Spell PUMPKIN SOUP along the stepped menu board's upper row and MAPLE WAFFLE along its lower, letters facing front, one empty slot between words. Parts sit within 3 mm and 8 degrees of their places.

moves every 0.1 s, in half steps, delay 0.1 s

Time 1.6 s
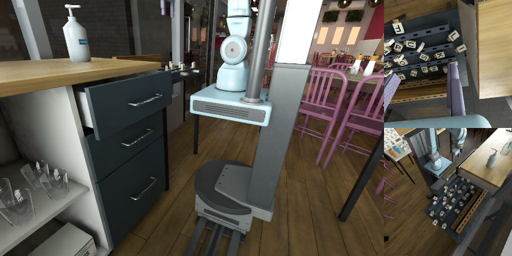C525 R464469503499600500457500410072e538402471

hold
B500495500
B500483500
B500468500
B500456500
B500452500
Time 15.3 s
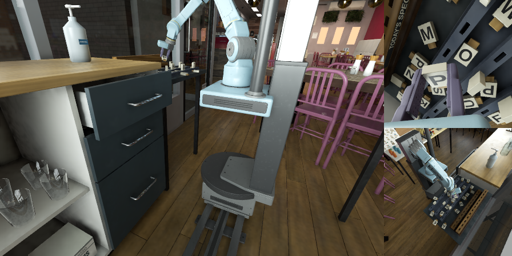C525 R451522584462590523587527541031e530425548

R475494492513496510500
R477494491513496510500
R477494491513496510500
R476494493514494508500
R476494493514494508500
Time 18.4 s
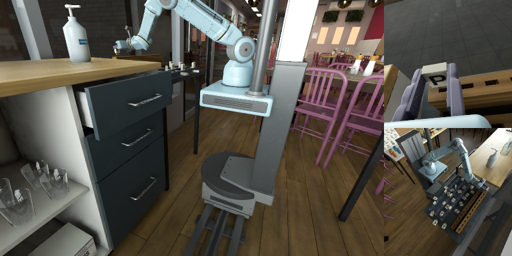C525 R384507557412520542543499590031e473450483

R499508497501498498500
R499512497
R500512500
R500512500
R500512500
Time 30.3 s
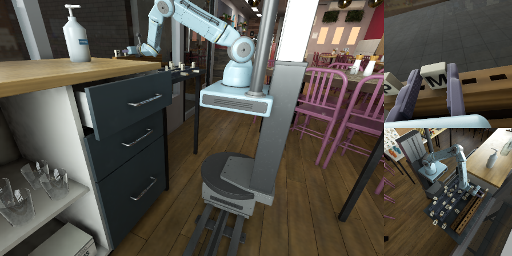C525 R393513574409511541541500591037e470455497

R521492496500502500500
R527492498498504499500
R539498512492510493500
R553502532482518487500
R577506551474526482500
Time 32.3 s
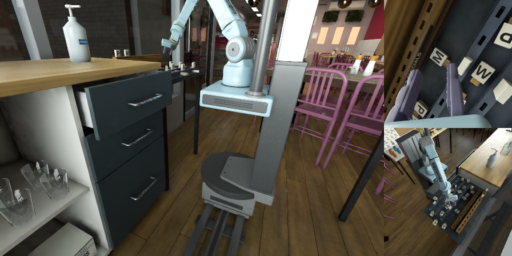C525 R461519612468581548594523524037e521424541

R546518525480514495500
R561524534474516493500
R574528540467520492500
R587534545462524489500
R599538552458526489500
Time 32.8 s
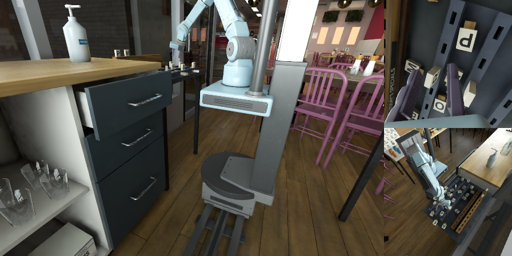C525 R479525621480593531598520502037e537431559

R606540557453526488500
R608540558451526489500
R594536549455522489500
R577528539464516490500
R550522525476510493500
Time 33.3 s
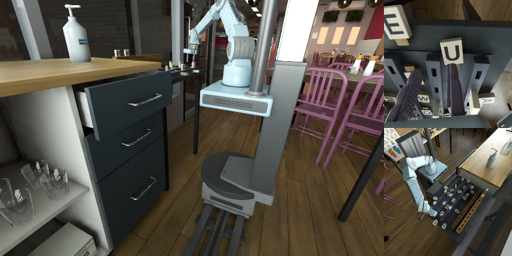C525 R505535635492599493597506476037e549449576

R525520513488506497500
R507516504
R502514501
R500510500
hold
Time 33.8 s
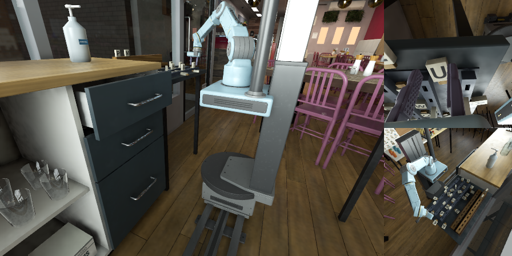C525 R509539637493599487596503473037e549453579

hold
hold
R497512501
R497526501500498500500
R499524502
R499514502
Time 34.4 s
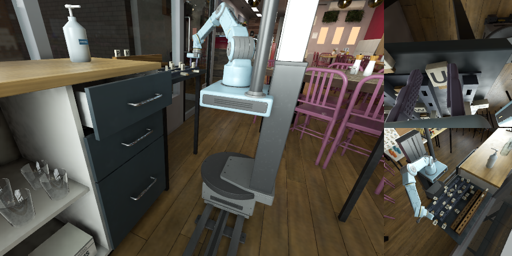C525 R508543637494599487596503474037e549456580

R497508501
R497504501500500500487
hold
hold
hold
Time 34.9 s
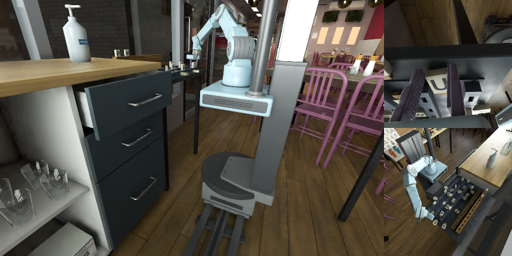C525 R508544637494599487596503474031e548456581

R500500500
hold
R498500499500500500490
hold
hold
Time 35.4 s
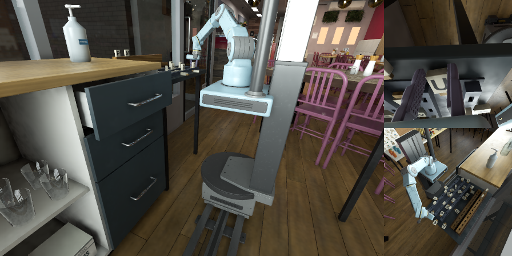C525 R508544637494599488596503474031e548456581

R500494500
R500484500
R500470500
R498464499502500501500
R486468492508494507500
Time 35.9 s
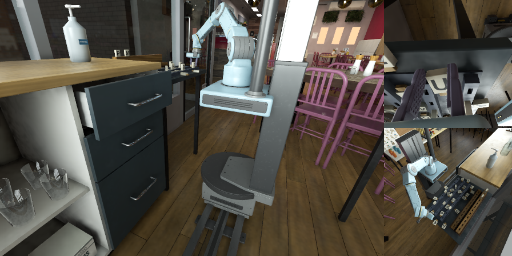C525 R507538637493599488596503474031e548453579

R471476483514488515500
R444478469526480527500e543462479
R419474456537472536500e565468481
R404468447545470541500e568476485
R397464443549470543500e552482487
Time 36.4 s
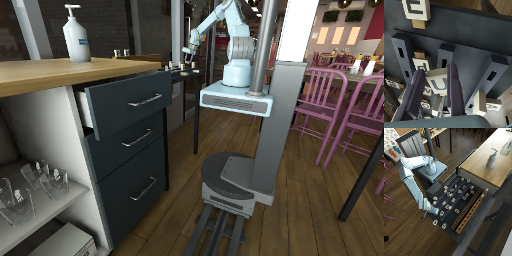C525 R490531628468594512595532499031e560445574

R405464448543474537500e516476481
R420470454535480531500
R428476457532482528500
R438478463526486523500
R447482468522490518500
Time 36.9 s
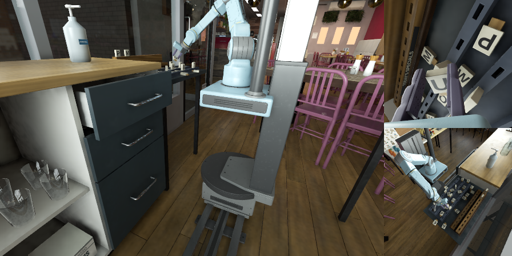C525 R468523615439573531579553531031e553434565

R450482470521490515500
R452480471521490515500
R445476467525490517500
R430470458532490521500
R422468451534490521500
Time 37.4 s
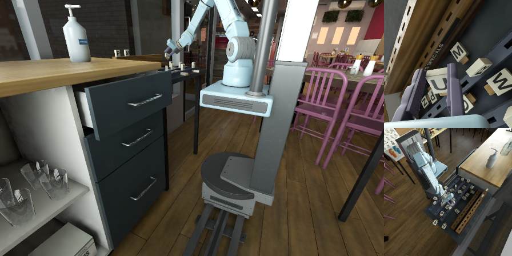C525 R451516604424551541565555553031e529426550

R412466445539490521500
R403462437542488523500e430510465
R400462433542490520500e435514468
R401460436541492517500e434516465
R399460435541492513500e437518462
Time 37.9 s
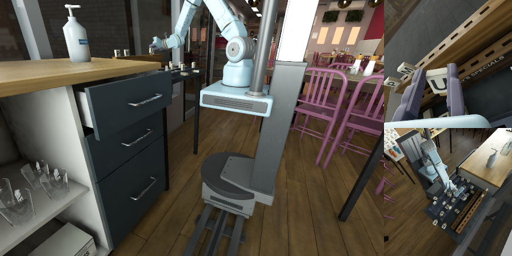C525 R426506589414521546551541576031e510428539

R402464434542492509500
R403464432539492505500
R405464434537492501500
R408466436534492497500e443516436
R421476446530494497500e441518423
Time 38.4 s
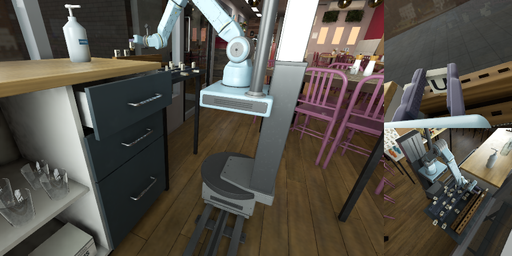C525 R400496571410502544544511589031e494433525

R440494460521496496500e449524434
R461516476512498496500e458528454
R480536495505500499500e462532475
R487544502e464536486
R493536503e476528493
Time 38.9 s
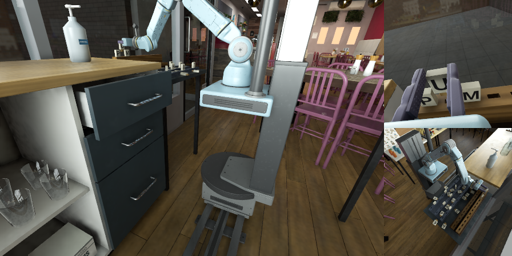C525 R389503565409499542542500591031e481441513

R499520502
R500508500
hold
R500500500
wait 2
R502504501
R501508503498500499500
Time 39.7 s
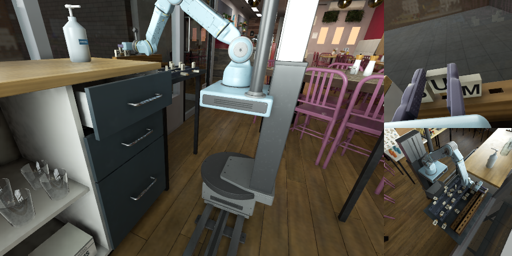C525 R389504565409499542542500591031e480444513

R501510503
R500510500
R500510500
R500508500
R500506500
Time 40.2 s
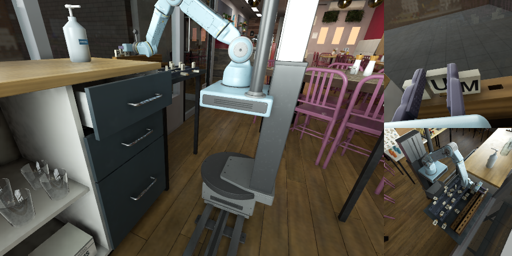C525 R389507565409500542542500591031e479445514

R500504500500500500510
R500502500500500500506
hold
hold
hold
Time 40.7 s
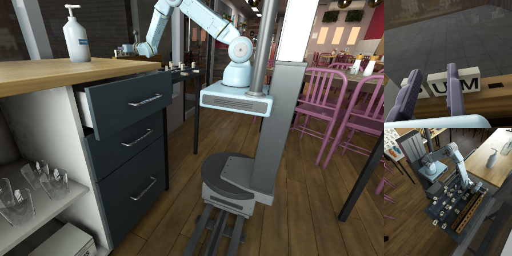C525 R389508566409500542542500591037e479445514

hold
R501496498
R505490499
R514488499498502496500
R528490500492504490503
R554502504482508480500
R581516509472514469500
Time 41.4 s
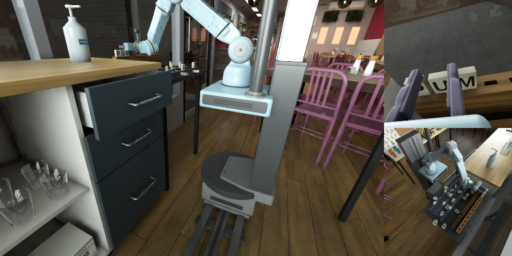C525 R394506565410507544544502590040e484438512

R604526509463518461500e560434482
R618530510457520455500e567434486
R626532512454520452500e572438497
R626530512454520452500e573448511
R611526509460520457500e567460524
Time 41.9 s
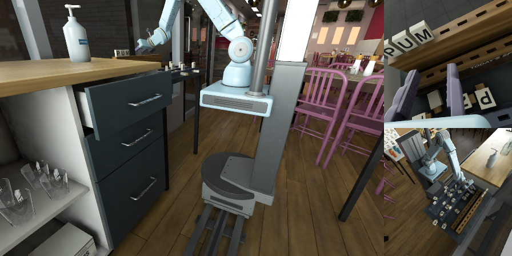C525 R424513568431556545562514577040e502421510

R595522508466518463500e561472539
R587522506468516467500
R589518507468516467500
R586516505468514467500
R587516506468514467500
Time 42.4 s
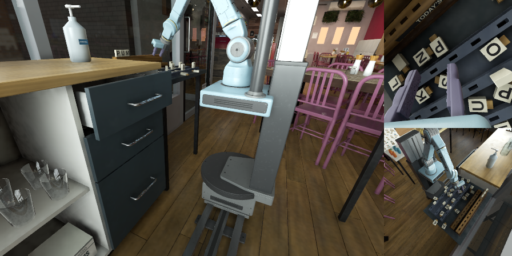C525 R450519570461587531578513562040e518416522

R600518504464516462500
R608520502459518459500e537506550
R594518503465516465500e534510553
R570512504474512473500e526512546
R537512501486506485500e511510532
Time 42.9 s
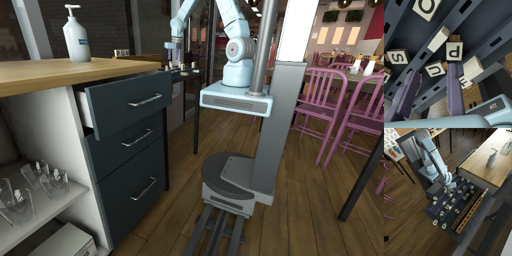C525 R476524570495600504588503547040e528417534

R512516503494502494500e499510518
R503516502
R500512500
R500506500
hold
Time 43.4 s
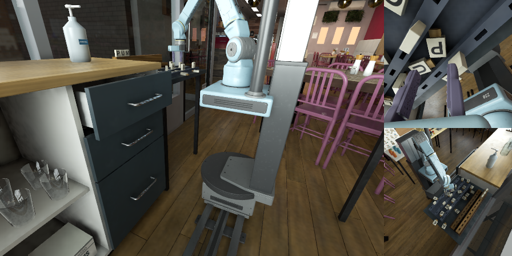C525 R480527570500600500589501545040e527419537

hold
hold
R499544502500502500500
R498584503
R496580502
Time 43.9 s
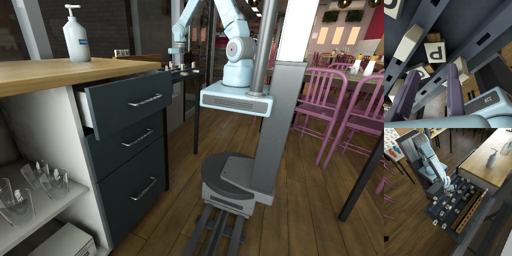C525 R479537571500600499590500544040e523423542

R498548499
R498526499
R497510501500500500480
R498500499
hold
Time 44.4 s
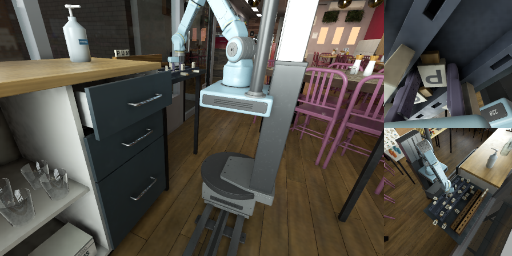C525 R479544571500600499590500544032e520427545

R498500499
hold
hold
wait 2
R500492500
R500482500
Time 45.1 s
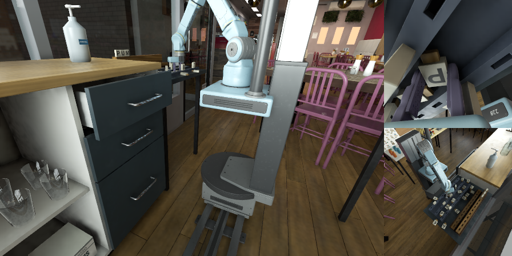C525 R479544571500600499590500544031e520427544

R500456500
R500430500502498501500
R497410501
R496414502501502503500
R498430515501520503500
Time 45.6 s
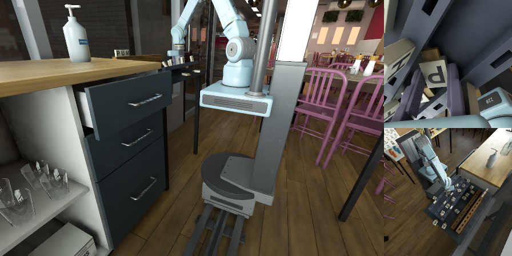C525 R478528571501600500590499544031e527419537

R496462526500538500500
R492486540500558500500
R490506548500572500500
R489546549498574499500
R492582544500564500500
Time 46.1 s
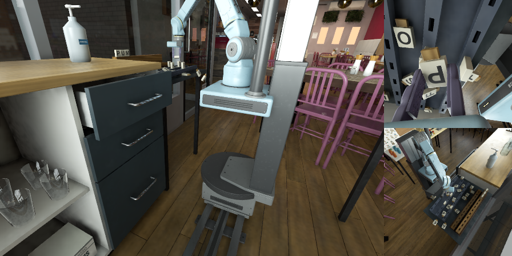C525 R477523580500600500600500496031e523422539

R494582529500542500500e454542533
R497556512500520500500
R500534504502508501500
R501518503
R501518503
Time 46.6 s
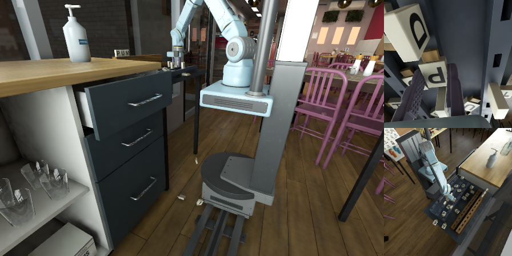C525 R476537585499600500595501468031e516428544

R501516503498498499510
R501514503498498499506
hold
R500502500500500500500
hold
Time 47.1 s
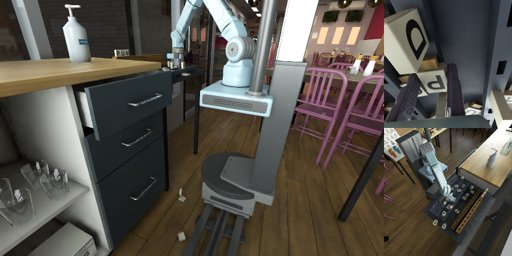C525 R476540586500600499595500468037e516429546

hold
hold
hold
hold
hold
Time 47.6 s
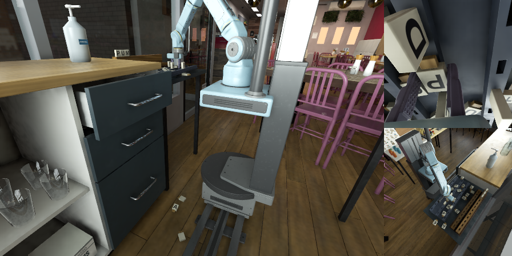C525 R476539586500600499595500468037e516429546

hold
hold
hold
R500492500
R503484499
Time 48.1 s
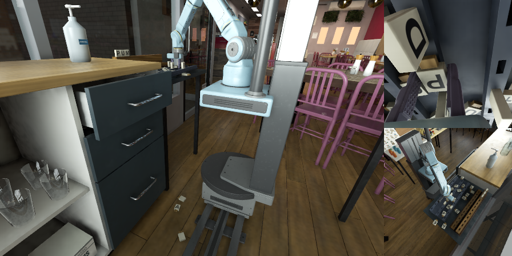C525 R476539586500600499595500468037e516429545

R503472499500504500500
R501464498502514501500
R497466498502534504500
R492476498501558505500
R488482497503578507500
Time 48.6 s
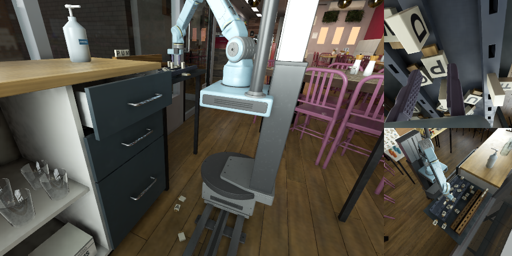C525 R476531585498600501587502451037e517425540

R486482496506590506500
R486484496507598509500
R487488499507598509500
R487490499505598508500
R486492496505598508500
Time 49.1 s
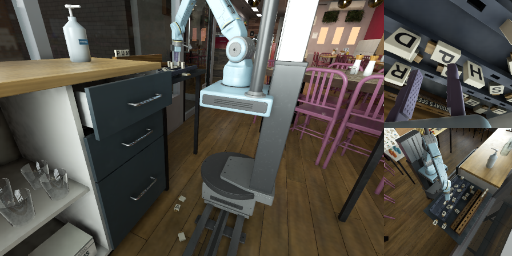C525 R472527585494599510516510402037e511422529

R488496497505596508500e454508452
R488498497505598508500
R488500497505598508500
R490504497507600509500
R489506496506598506500
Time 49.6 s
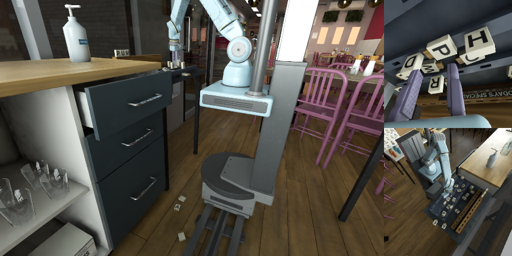C525 R469526584499598518430512430037e498426517

R489508496505598508500
R488512497505596508500
R490514497505592508500
R490512497506576506500e453542469
R495510497504556505500e464534478
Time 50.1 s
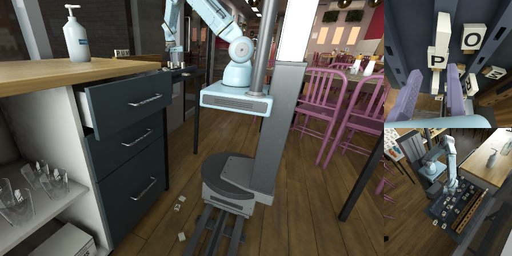C525 R466529583509598519401507512037e484437507

R497512498501532503500
R500516500500512500500
R502514501
R501512498
hold
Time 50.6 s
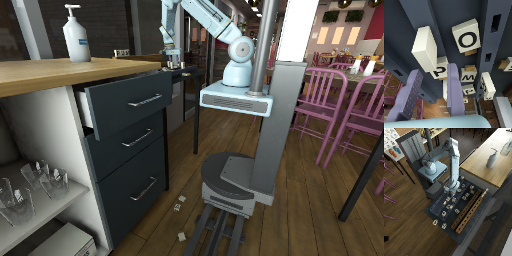C525 R465532583511598519406505532037e480440506

R500502500
hold
hold
R502512501
R502524501499500497500
R503522499
